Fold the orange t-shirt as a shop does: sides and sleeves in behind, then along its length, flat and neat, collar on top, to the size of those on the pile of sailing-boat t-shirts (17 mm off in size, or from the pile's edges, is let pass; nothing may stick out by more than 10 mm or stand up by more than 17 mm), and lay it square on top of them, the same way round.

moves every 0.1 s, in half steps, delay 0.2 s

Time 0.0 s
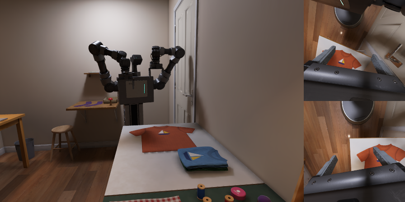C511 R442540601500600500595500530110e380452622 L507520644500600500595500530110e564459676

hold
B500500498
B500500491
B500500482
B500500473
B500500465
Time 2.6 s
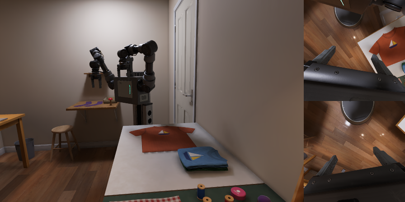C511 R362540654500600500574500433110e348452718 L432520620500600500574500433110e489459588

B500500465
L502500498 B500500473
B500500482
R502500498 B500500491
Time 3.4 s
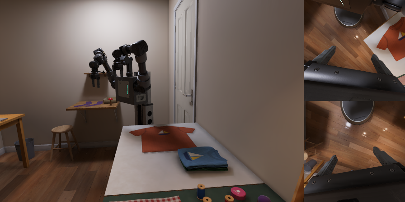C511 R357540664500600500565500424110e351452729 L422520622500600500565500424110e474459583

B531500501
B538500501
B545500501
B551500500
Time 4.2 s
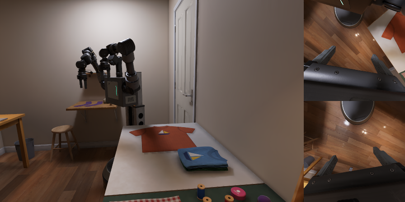C511 R330540640500600500565500424110e324452706 L395520598500600500565500424110e447459559

B570500501
B572500500
B572500500
B572500500
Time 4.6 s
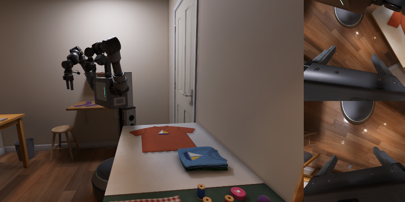C511 R307540620500600500566500424110e301452686 L372520578500600500566500424110e424459539

B572500501
R500500500 B569500501
B566500501
B562500500
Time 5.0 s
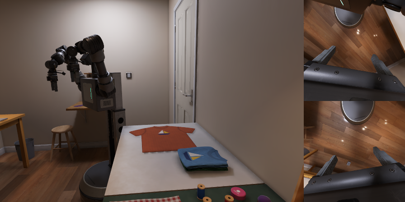C511 R284540600500600500566500425110e278452666 L349520558500600500566500425110e402459519

B558500500
B553500500
B547500501
B540500500
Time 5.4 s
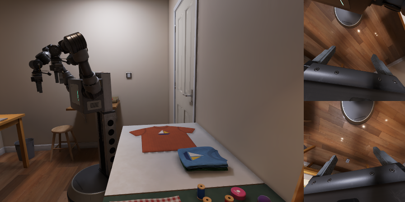C511 R265540584500600500566500425110e259452649 L330520541500600500566500425110e383459503

B533500500
B525500500
B517500500
B510500500
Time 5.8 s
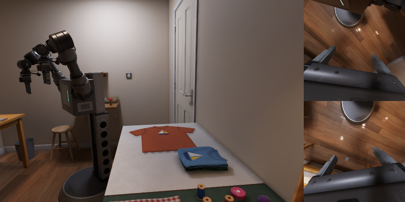C511 R253540574500600500566500425110e248452640 L319520531500600500566500425110e372459493

B504500501
B501500504
B502500508
B505500513
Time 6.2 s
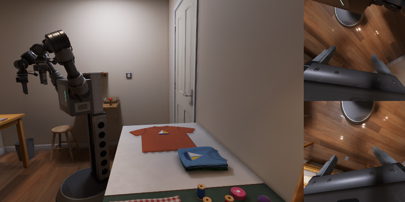C511 R252540572500600500566500425110e246452637 L317520530500600500566500425110e370459492

B507500518
B508500523
R500500498 B509500528
B511500532
